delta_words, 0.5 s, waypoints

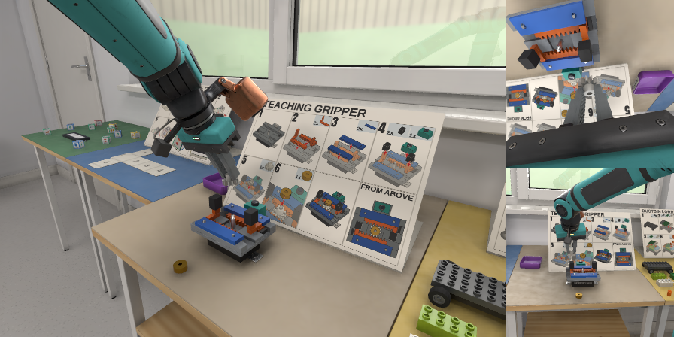R -50 214 556, 36 88 30, -78 12 61, 16. Camera 351, 0 35 94, 100 1 0

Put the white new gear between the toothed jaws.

R right 8 down 30 near 62 tipaway 6 cw 1 tipleft 4 close 16
